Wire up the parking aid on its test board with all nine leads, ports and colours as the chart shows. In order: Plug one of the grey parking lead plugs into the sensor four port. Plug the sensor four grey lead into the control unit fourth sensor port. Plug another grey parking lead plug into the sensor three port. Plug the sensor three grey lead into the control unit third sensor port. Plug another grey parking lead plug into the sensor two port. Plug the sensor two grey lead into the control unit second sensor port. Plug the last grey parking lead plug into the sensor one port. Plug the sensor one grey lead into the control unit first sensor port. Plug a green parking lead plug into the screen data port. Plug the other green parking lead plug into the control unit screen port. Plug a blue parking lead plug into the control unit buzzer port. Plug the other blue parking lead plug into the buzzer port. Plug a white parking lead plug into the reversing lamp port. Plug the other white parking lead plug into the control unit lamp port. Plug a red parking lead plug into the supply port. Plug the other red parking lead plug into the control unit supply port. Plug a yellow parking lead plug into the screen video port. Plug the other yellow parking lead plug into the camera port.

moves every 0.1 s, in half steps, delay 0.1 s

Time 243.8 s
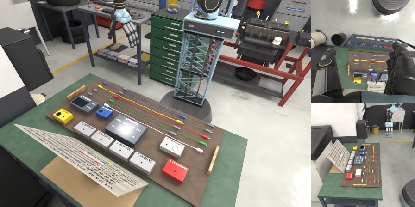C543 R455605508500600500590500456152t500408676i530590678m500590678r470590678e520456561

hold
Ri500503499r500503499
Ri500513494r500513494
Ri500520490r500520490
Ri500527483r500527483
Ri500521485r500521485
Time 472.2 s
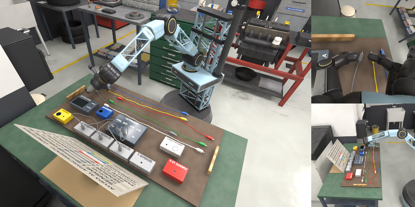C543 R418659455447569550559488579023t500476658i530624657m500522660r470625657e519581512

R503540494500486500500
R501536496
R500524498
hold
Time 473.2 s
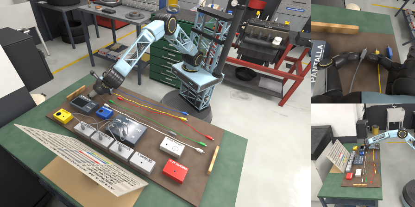C543 R418666454444569547555488583016t500479658i530624657m500518660r470625657e519581512

Rt500503500m500495500
Rt500503500m500495500
Rt500503500m500495500
Rt500501499i500499501m500496498r500499501
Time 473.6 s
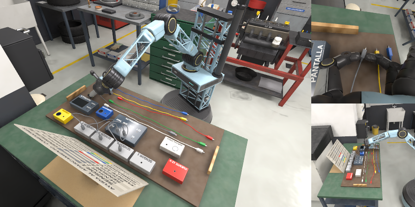C543 R418666454444569547555488583010t500482658i530624657m500515661r470625657e519581512

Rt500507495i500494505m500487492r500494505
Rt500512492i500493506m500479486r500493506
Rt500513492i500492506m500479486r500492506
R500494502t500515492i500492506m500478487r500492506
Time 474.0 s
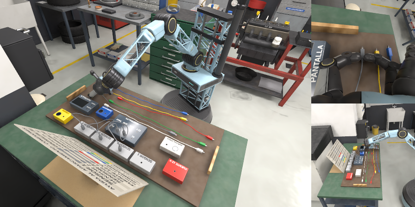C543 R418666454445569547555487583005t500483657i530618663m500511659r470621660e519581512

R498488502i500492506r500492506
R498478502i500492505m500477486r500492506
R498474502t500515491i500492505m500477485r500492505
R499468504i500492505r500492505
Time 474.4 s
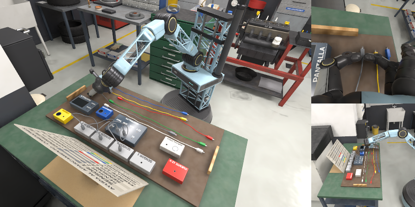C543 R418663454445569547555488583005t500483658i530609669m500511660r470612666e520581512

R499470504i500492505r500492505
R500474502i500492504r500492505e498496510
R500482502i500494503r500492505
R498492502i500496502r500492504
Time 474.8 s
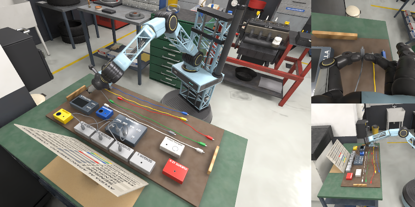C543 R418657455445569547555488583005t500484658i530598675m500511660r470601673e520579514

Ri500496502
hold
hold
R489476506
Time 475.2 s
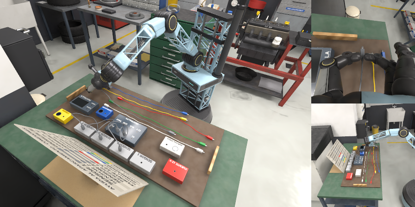C543 R418657455445569547555488583005t500484658i530595676m500511660r470596676e520579514

R480454511498500500500e479498529
R482432499487504496500e466498543
R492424476473508493500e469500537
R520418443461512491500e489498518
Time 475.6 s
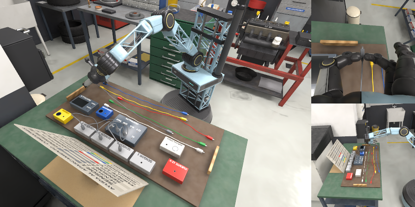C543 R415645454447574541556494582005t500484658i530595677m500511660r470596676e515579521

R549420417455514488500e502500498
R566424400456514486500
R571430397456514484500
R573436397456516484500
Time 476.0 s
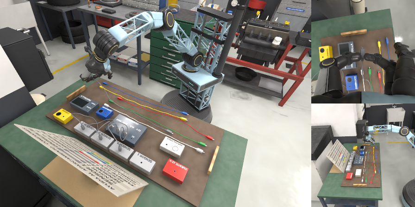C543 R427629434458589521565513575005t500484658i530595677m500511660r470596676e517579518

R573438395454518482500
R576444392455518480500
R576450390457518478500
R578458390457518476500
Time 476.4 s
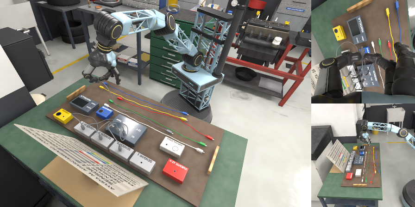C543 R442618412472596497577524559005t500484658i530595677m500511660r470596676e519583510

R581464386456518474500
R579474386456518474500
R579480384456520472500
R582490382457518468500
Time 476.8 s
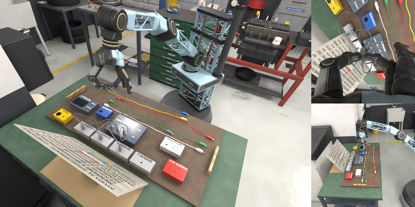C543 R459611388487595471588524540005t500484658i530595677m500511660r470596676e521588502

R579496384459518466500
R581514384461516467500
R581530384463516469500e483502513
R576552392466514472500e477504516
